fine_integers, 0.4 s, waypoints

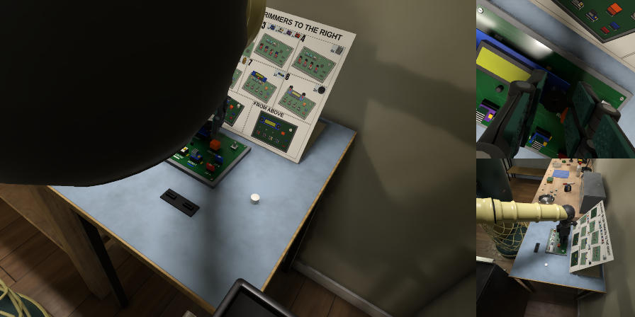R 802 -135 72, 0 0 -100, 55 -84 0, 31. Base. Camera 474 -584 494, 50 52 -70, 77 -63 9
80152,-13463,7184,-30067,-8951,2,3059,0,0,0

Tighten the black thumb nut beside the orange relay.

80142,-13476,7178,-29670,-10145,-5,1261,-2,4,3
